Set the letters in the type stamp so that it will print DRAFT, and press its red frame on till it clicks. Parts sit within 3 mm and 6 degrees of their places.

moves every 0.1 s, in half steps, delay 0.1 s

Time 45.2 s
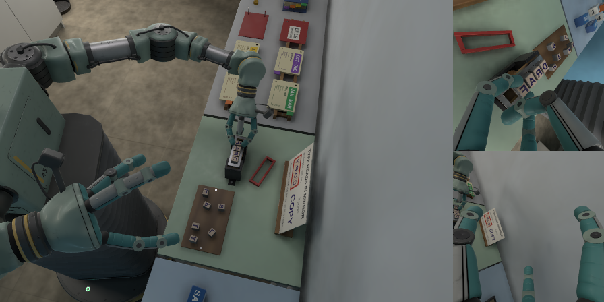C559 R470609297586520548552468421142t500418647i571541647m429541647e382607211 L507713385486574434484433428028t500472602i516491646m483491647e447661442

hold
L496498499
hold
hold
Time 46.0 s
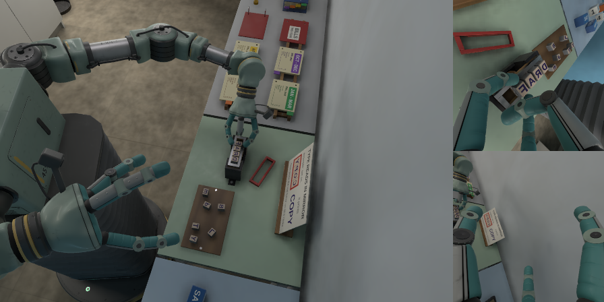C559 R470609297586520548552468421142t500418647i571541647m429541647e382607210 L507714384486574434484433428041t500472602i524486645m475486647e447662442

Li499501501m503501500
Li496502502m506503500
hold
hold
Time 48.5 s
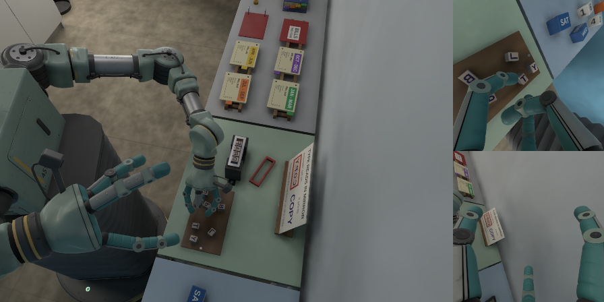C559 R470609297586520548552468421142t500418647i571541647m429541647e382607211 L477721327488576436487435425038t500472602i523487647m477487646e451672428

hold
hold
hold
hold
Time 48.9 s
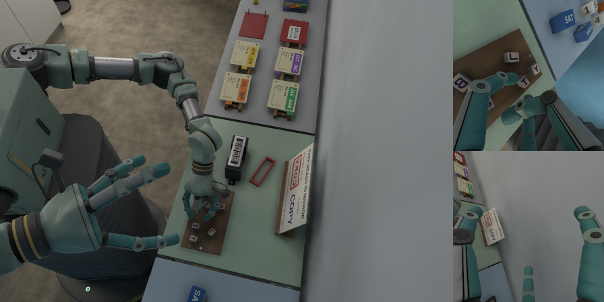C559 R470609297586520548552468421142t500418647i571541647m429541647e382607211 L476724326489576436487435425038t500472602i523487647m477487646e451674426

hold
hold
L499496504
hold
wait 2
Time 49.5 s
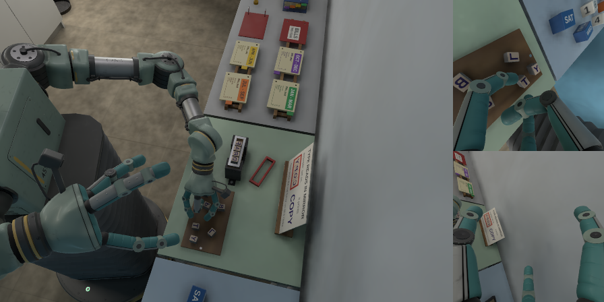C559 R470609297586520548552468421142t500418647i571541647m429541647e382607211 L476724326489576436487435425038t500472602i523487647m477487646e450674426

hold
L493500491
L487504482502500500500
L482510474
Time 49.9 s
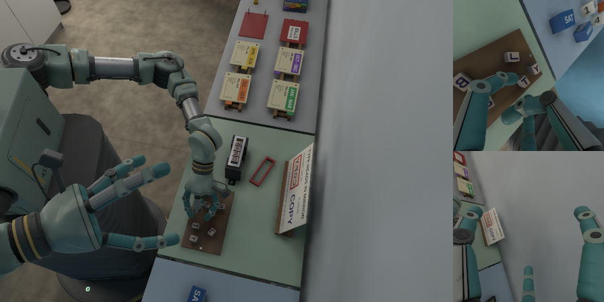C559 R470609297586520548552468421142t500418647i571541647m429541647e382607211 L476724326489576436487435425038t500472602i523487647m477487646e451674426

L483516476
L488522486
L493524493
L498524500
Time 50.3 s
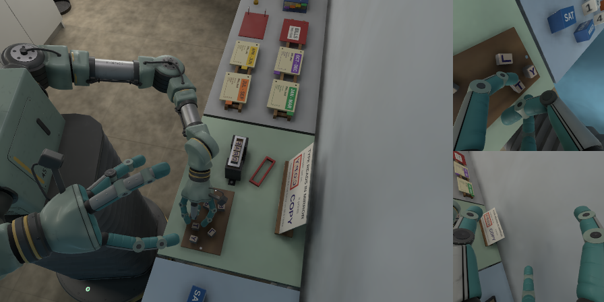C559 R470609297586520548552468421142t500418647i571541647m429541647e382607211 L474727322489577437487436424038t500472602i523487647m477487646e451676423

L498520502
hold
hold
hold
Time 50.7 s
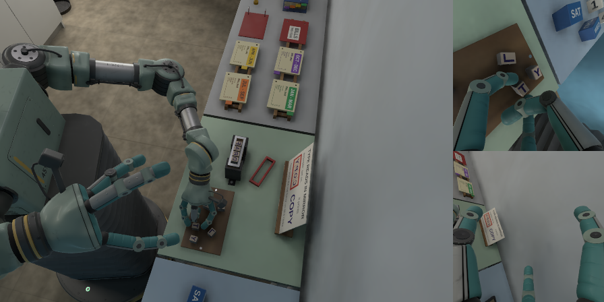C559 R470609297586520548552468421142t500418647i571541647m429541647e382607211 L474731321489577437487436425038t500472602i523487647m477487646e450678422

hold
Li493504500m507503500
hold
Lm505503500
hold
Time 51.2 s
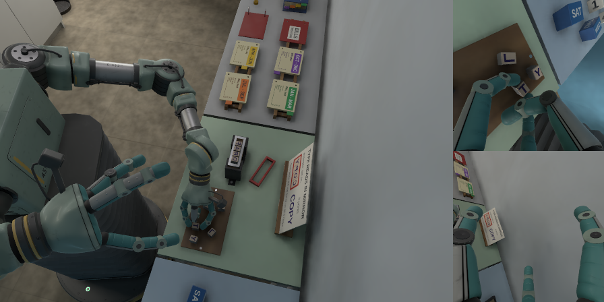C559 R470609297586520548552468421142t500418647i571541647m429541647e382607211 L474731321489577437487436424032t500472602i519489647m481489646e450678422

Li497501499m503502500
Li496501499m504502500
Li495501499m506502499
Li494501498m507502498
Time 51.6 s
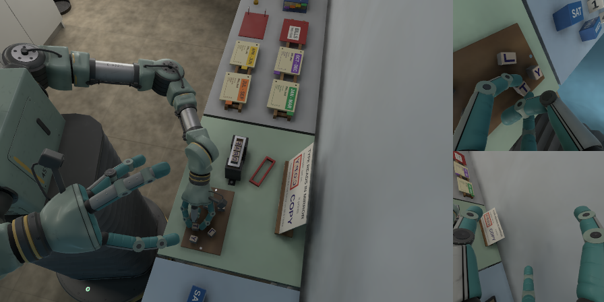C559 R470609297586520548552468421142t500418647i571541647m429541647e382607211 L474731321489577437487436424030t500472602i518490647m482491647e450678422

Lm507501497
Li493501497
hold
hold
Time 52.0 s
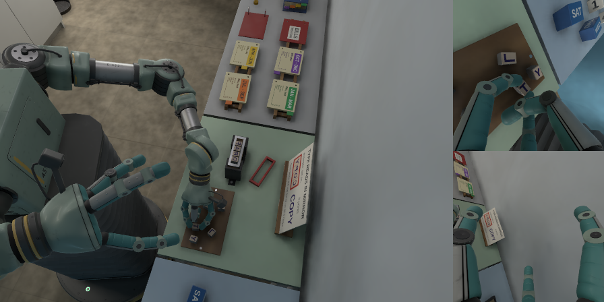C559 R470609297586520548552468421142t500418647i571541647m429541647e382607211 L474731321489577437487436424028t500472602i517491647m483491647e450678422

L499476506
L504452514
L513428533497500496500
L524418555495502497500
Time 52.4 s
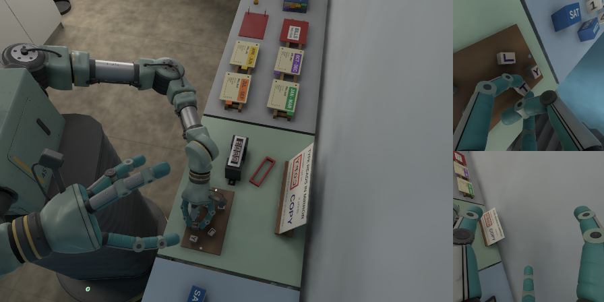C559 R470609297586520548552468421142t500418647i571541647m429541647e382607211 L474728322489577437487436424028t500472602i517491647m483491647e451677423

L536420582493504495500
L544428601491506495500
L550438612489506495500
L553448618489506495500
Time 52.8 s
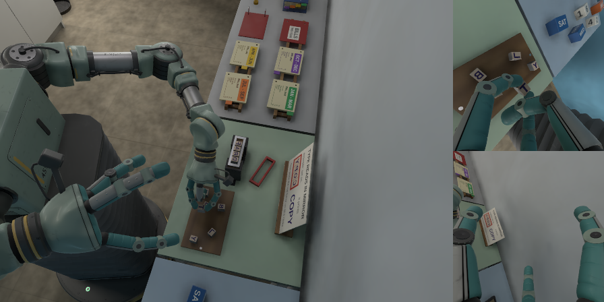C559 R470609297586520548552468421142t500418647i571541647m429541647e382607211 L479715333490575435484434427028t500472602i517491647m483491647e450669433

L555454622491504495500
L555460624491504493500
L556468626491504495500
L556472626491504495500
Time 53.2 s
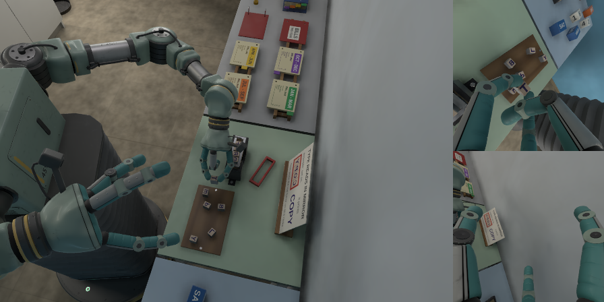C559 R470609297586520548552468421142t500418647i571541647m429541647e382607211 L489707353490572431480430431028t500472602i517491647m483491647e445665445

L558476625491506495500
L557480623489506493500
L555490618489506493500
L547498607491504493500
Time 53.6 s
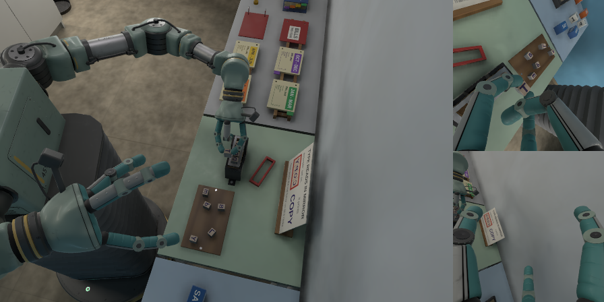C559 R470609297586520548552468421142t500418647i571541647m429541647e382607210 L499703375490568427476427436028t500472602i517491647m483491647e442662450

L535510580493504495500
L522516554495502497500
L510516527
hold
